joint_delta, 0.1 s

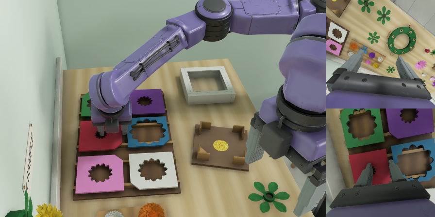R joints 89 33 78 53 -60 -116 -8, 620 -368 32, -15 -34 -93, -92 39 0, 47. L joints 144 6 36 64 9 -106 62, 561 107 314, 0 0 -100, 0 100 0, 94. Torso joints 675. Base. Camera 893 322 747, -40 -64 -66, -87 50 4

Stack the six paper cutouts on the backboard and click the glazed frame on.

R500500500500500500500497 B500500500
